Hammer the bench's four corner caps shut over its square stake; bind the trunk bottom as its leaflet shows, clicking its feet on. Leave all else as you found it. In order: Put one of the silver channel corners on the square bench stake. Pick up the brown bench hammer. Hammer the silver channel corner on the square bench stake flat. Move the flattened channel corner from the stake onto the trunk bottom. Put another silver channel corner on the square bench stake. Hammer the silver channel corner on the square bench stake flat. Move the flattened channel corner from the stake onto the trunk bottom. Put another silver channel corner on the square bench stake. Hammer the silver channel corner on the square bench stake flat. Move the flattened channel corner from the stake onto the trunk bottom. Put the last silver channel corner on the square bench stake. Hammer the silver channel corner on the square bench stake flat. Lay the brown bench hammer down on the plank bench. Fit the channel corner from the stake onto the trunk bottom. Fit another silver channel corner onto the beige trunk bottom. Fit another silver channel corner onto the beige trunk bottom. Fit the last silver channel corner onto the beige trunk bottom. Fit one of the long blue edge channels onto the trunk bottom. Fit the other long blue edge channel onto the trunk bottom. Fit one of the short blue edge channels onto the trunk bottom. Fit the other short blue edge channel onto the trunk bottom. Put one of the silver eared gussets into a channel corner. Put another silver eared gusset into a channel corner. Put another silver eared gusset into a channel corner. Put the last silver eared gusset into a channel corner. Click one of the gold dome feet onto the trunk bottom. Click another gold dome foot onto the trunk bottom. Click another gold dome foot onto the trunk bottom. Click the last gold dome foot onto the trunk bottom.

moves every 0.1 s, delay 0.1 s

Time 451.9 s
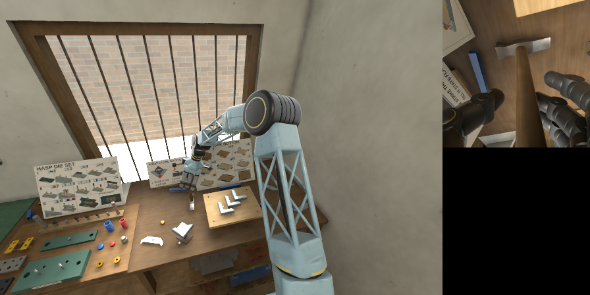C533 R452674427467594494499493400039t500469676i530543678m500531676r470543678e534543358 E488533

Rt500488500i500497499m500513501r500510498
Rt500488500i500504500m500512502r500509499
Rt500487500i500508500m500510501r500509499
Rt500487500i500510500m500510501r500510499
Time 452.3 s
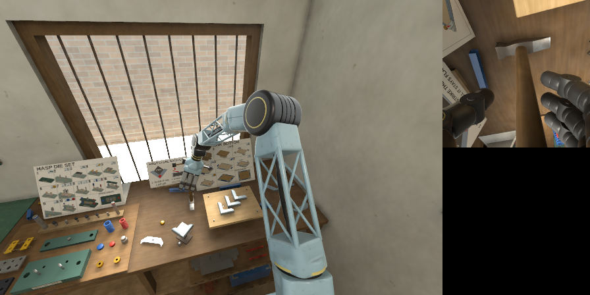C533 R452674427467594494499493400065t500457676i530541678m500545678r470553677e534543358 E488533

Rt500489500i500509500m500509500r500509500
Rt500494500m500505500r500505500
Rt500498500m500501500r500500501
Rm500499500r500497501
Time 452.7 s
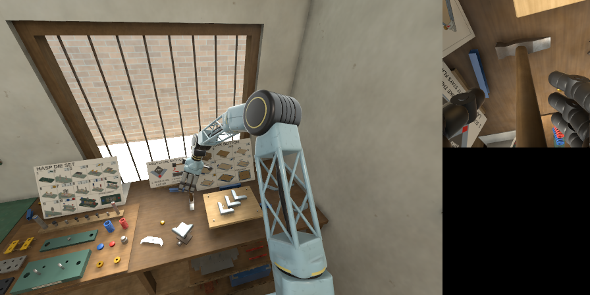C533 R452674427467594494499493400084t500446676i530550678m500554678r470562676e534543358 E488533

Ri500501500m500498500r500495501
Rr500494501
Rr500494501
Rr500494501
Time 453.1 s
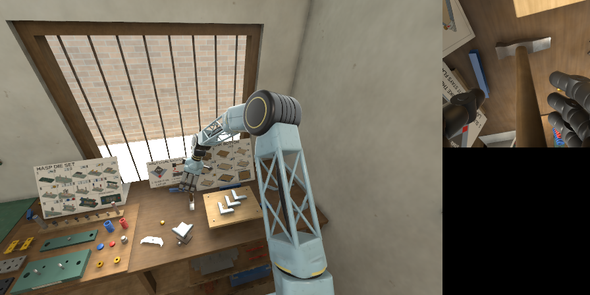C533 R452674427467594494499493400083t500446676i530551678m500552678r470557678e534543358 E488533

Rr500495501
R500500500r500496500
R500495500t500502500i500498500m500498500r500499500
R501492499500498498500t500505500i500495500m500495500r500501500
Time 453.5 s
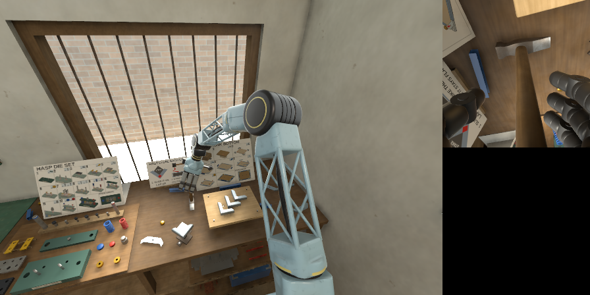C533 R452673427467594494499493400082t500446676i530551678m500552678r470551678e534542357 E488533

R501490497501496495500t500509500i500491500m500492500r500502500
R500488495502494491500t500505500i500495500m500495500
R501487493504492487500t500505500i500495500m500495500
R501489492505490485500t500506500i500495500m500493500
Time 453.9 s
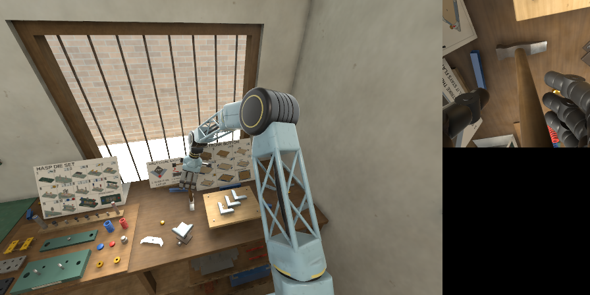C533 R453669425478597494506496400069t500453676i530544678m500545678r470552678e529539353 E488533

R501493492505489484500t500510500i500495500m500490500
R501496493504490485500t500505500i500495500m500495500
R501497494504493488500t500505500i500495500m500495500
R501499497502496493500i500498500m500499500r500498500
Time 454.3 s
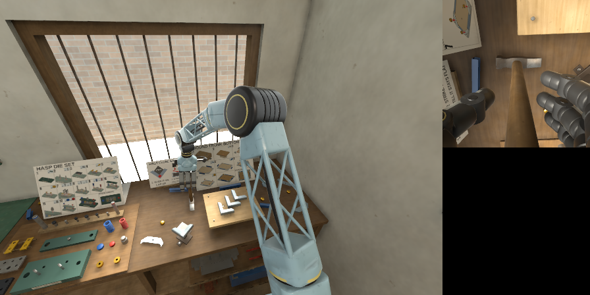C533 R454667423497600499519500402054t500460676i530538678m500537678r470553678e520537348 E488533

Rt500511498i500495499m500494499r500493500
R501500501500500499500t500502500i500497500m500498500r500497500
Ri500498500r500496500
R500500499t500499500i500498500m500499500r500494499
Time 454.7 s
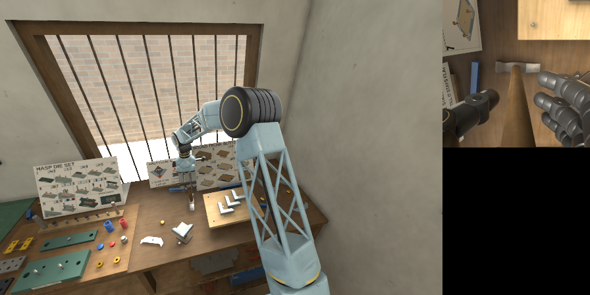C533 R454667423500600500520500402046t500465676i530534678m500534678r470548678e518537348 E488533

R500503499t500501500r500491500
R501504498t500501500r500489500
Rm500499500r500489500
Rt500505499i500497500m500497500r500500499
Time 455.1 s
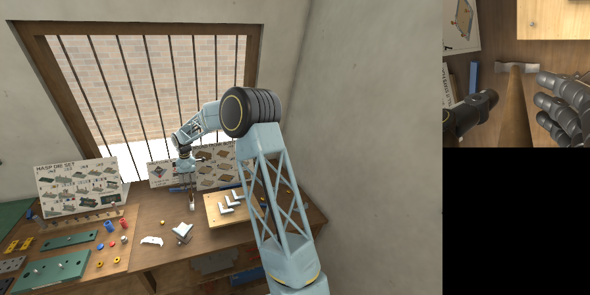C533 R454668422500600500520500402045t500465676i530533678m500533678r470537678e518537348 E488533

R500500500t500500501i500499500m500499500r500499500
Rt500503500i500496500m500497500r500497500
Rt500505500i500494500m500494500r500492500
Rt500509500i500491500m500491500r500490500
Rt500505500i500495500m500496500r500489500
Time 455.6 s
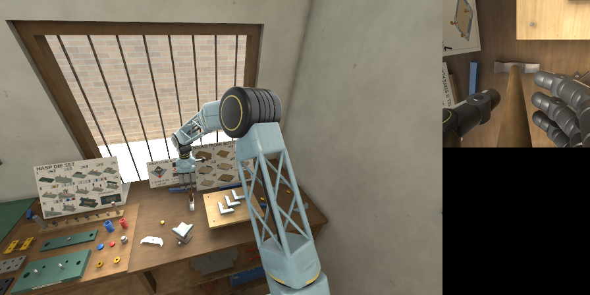C533 R454668422500600500520500402036t500469676i530528678m500528678r470532678e518537348 E488533

Rt500505500i500495500m500496500r500495500
Rt500504500m500496500r500496500
Rt500503500i500499500m500499500r500499500
Rt500509497i500496499m500496499r500496499
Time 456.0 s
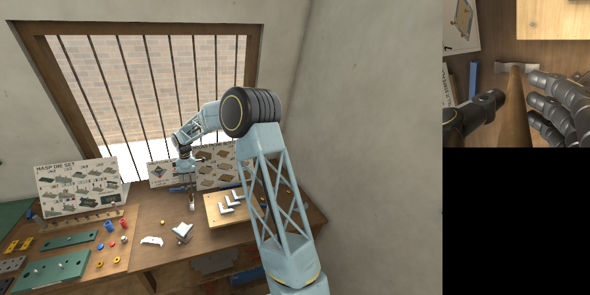C533 R454668422500600500520500402026t500474676i530522678m500523678r470524678e518537348 E488533

Rt500513495i500494498m500495498r500494498
hold
R494500499i500495499m500491498r500495499
R482500497500499500500t500507498
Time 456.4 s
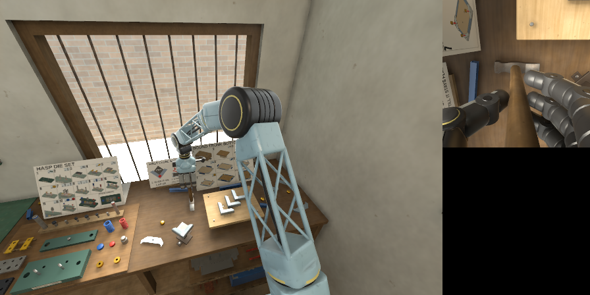C533 R454668422500600500520500402021t500480674i530517676m500524678r470519676e518537348 E488533

R471501494t500506498i500499500r500499500
R465503493t500505499m500492498
R465506492500499500500t500503500i500501501r500501501
R466509493t500501500i500502501m500493498r500502501e477510502
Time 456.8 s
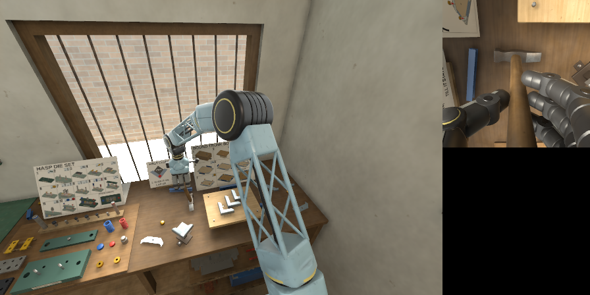C533 R444668420500600499521499402021t500480674i530515676m500524679r470517676e513539349 E488533

R467512493501499500500t500501500i500503501m500494498r500503501
R468514493501499500500t500499500m500495499
R469517492i500503501m500496499r500502501
R471519493r500502501
